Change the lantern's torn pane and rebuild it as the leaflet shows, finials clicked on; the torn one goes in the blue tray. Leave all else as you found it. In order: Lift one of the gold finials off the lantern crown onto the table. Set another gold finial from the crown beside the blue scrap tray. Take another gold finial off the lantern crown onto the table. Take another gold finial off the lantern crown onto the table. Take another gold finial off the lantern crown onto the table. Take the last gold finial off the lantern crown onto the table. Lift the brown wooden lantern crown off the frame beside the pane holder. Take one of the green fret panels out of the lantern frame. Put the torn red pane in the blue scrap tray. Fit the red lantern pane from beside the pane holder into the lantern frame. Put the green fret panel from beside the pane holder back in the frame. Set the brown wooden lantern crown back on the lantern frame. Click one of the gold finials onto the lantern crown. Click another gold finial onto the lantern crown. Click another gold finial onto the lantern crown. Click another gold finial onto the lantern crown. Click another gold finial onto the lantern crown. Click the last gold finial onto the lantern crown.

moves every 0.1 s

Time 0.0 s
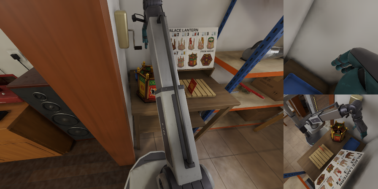C544 R506553429500600500493500600093t515490622i521603619m504605623r487605619l472601598e516517382

R501500501
Rm500499500
Ri498500500m500485501r500493502l500498501
Ri496500500m500461494r500464501l501481507
Ri495500500m501443477r501442485l504457503
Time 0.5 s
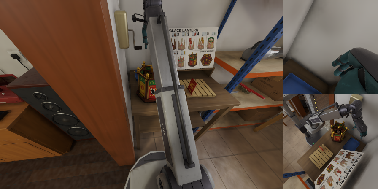C544 R506553429500600500493500600085t515490622i518603619m504577621r487582623l472590604e516517382

Rm502450466r503440464l509440482
Rm502471471r504463462l509452467
Rr503485473
Rm501497494r501496488l502495487
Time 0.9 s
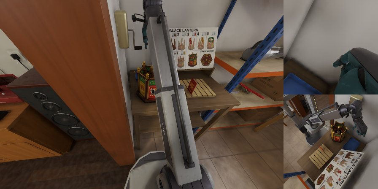C544 R506553429500600500493500600065t515490622i516603619m506537589r491533584l480534577e516517382

Rr500499495l502499498
Rr500499497l501499497
hold
Rl501500498
Rl501500499
Re501499500
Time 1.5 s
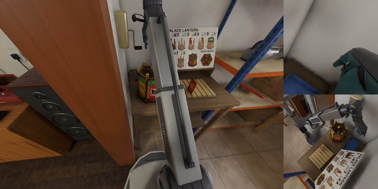C544 R506553429500600500493500600065t515490622i516603619m507537587r491531578l481532571e516517382

R501501500e500500499
Re501501500
hold
Re500499500
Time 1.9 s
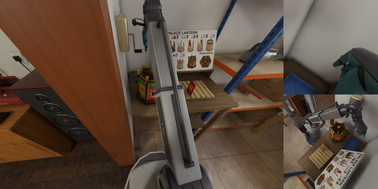C545 R502561426500600500491500600065t515490622i516603619m507537587r491531578l481532571e513525379

Re499499499
Re500499500
Re500500500
Re500498500
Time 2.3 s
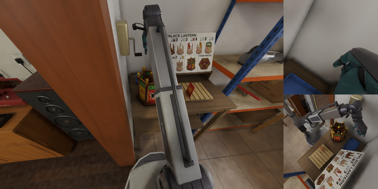C544 R507558426500600500492500600065t515490622i516603619m507537587r491531578l481532571e517522379

Re501499500
Re501499500
R500501501e500499500
Re500498499
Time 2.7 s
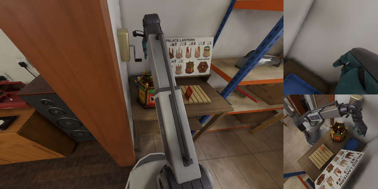C544 R506570430500600500493500600065t515490622i516603619m507537587r491531578l481532571e516533382

R501500501e500498500
Re500498500
R501500501e501497499
Re500498499
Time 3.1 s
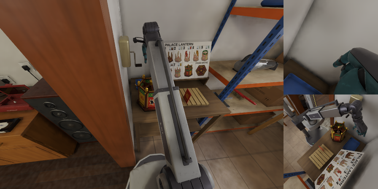C545 R506577429500600500493500600065t515490622i516603619m507537587r491531578l481532571e515540380

Re500498499
Re500498499
Re500498499
Re500497499
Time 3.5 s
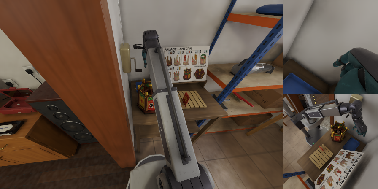C544 R506587430500600500493500600065t515490622i516603619m507537587r491531578l481532571e515549381

Re500497499
R501500501e500497499
Re500497499
Re500497499
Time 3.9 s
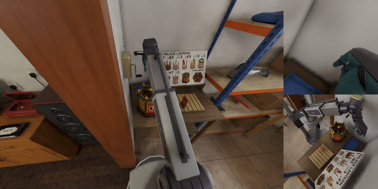C544 R506597430500600500493500600065t515490622i516603619m507537587r491531578l481532571e516557380

Re500497499
Re500497499
Re500497499
Re500497499
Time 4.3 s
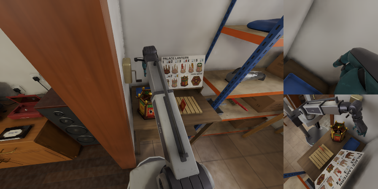C545 R508610424500600500493500600065t515490622i516603619m507537587r491531578l481532571e519569374

Re500497499
R501500501e500496499
Re500496499
Re500497499
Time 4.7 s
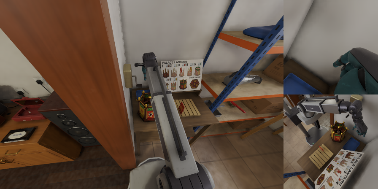C544 R507615432500600500492500600065t515490622i516603619m507537587r491531578l481532571e517573381

Re500497499
Re500497499
Re500496499
Re500496499
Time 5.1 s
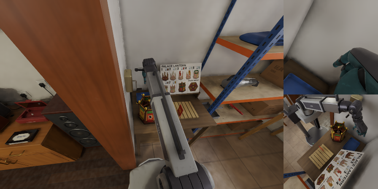C545 R506626428500600500494500600065t515490622i516603619m507537587r491531578l481532571e516583377

Re500496499
Re500496499
R501499501e500496499
Re500497500
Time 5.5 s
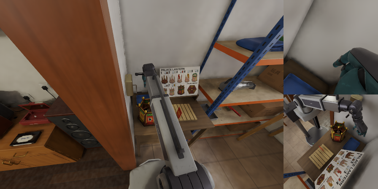C544 R507634428500600500493500600065t515490622i516603619m507537587r491531578l481532571e517589377

Re500497500
Re500497500
Re499498499
Re500498500
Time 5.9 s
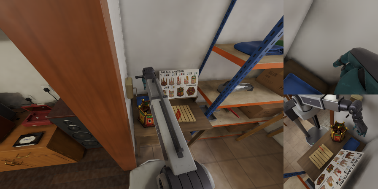C544 R506641429501600500493500600065t515490622i516603619m507537587r491531578l481532571e516595378

hold
Re500497500
hold
Re500498500
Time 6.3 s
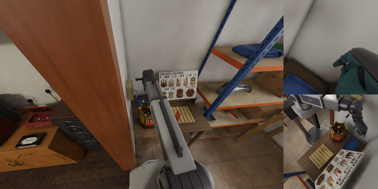C544 R507645428500600500492500600065t515490622i516603619m507537587r491531578l481532571e518598376

hold
Re500498500
hold
R500499501
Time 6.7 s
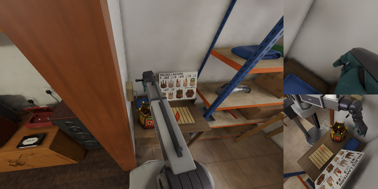C544 R505651428500600500492500600065t515490622i516603619m507537587r491531578l481532571e515604376

hold
hold
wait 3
R500500500 B500499500
R499500500 B500498500
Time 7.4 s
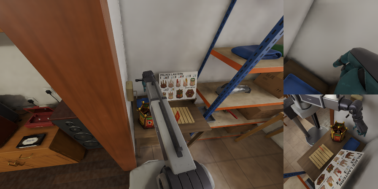C544 R504651428501600500492500600065t515490622i516603619m507537587r491531578l481532571e515604376

R498500500 B500497500
R497500500 B500496500
R497500500 B501496500
R496499500 B501495500
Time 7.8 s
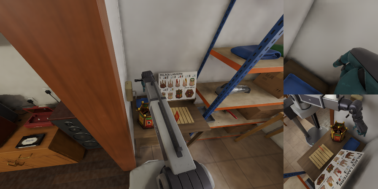C544 R503651427501600500492500600065t515490622i516603619m507537587r491531578l481532571e514604376

R495500500 B501494500
R495500500 B500494500
R494500500 B500493500
R493499499 B501492500
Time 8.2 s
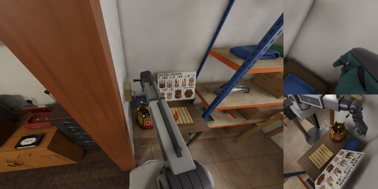C544 R503647428500600500492500600065t515490622i516603619m507537587r491531578l481532571e515599376

R493500499 B501491500
R492500499 B501491500
R491500499 B501491500
R490500499 B501490500
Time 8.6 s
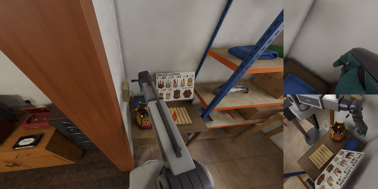C545 R499651428501600500492500600065t515490622i516603619m507537587r491531578l481532571e511604377

R490500499 B501489500
R490500499 B501488499
R489500499 B501488499
R488500498 B501487500
